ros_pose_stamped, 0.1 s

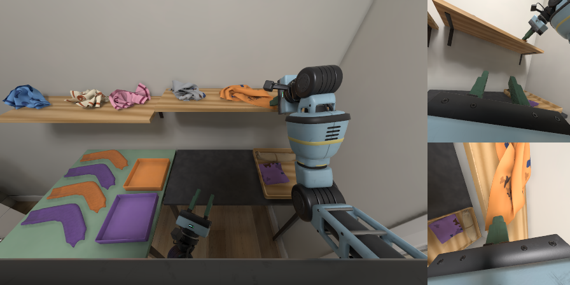R 618 -229 427, 76 8 -64, 64 5 77, 0. L 373 33 178, 86 -35 37, -38 -93 -1, 45. Base. Head 0 42. Camera 109 0 680, 74 0 -67, 0 -100 0
right_pose: {position: {x: 0.6181, y: -0.2287, z: 0.4267}, orientation: {x: 0.612, y: 0.667, z: 0.318, w: 0.281}}
right_gripper: {position: 0.0000}
left_pose: {position: {x: 0.3735, y: 0.0334, z: 0.1781}, orientation: {x: 0.550, y: -0.113, z: 0.813, w: 0.155}}
left_gripper: {position: 0.0448}
base: {forward: 0.0000, left: 0.0000, turn_left: 0.000}
head: {pan: 0.001, tilt: 0.733}

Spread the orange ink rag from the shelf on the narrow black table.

right_pose: {position: {x: 0.6186, y: -0.2289, z: 0.4258}, orientation: {x: 0.613, y: 0.668, z: 0.317, w: 0.280}}
right_gripper: {position: 0.0044}
left_pose: {position: {x: 0.3736, y: 0.0333, z: 0.1782}, orientation: {x: 0.550, y: -0.113, z: 0.813, w: 0.155}}
base: {forward: 0.0000, left: -0.0002, turn_left: 0.000}
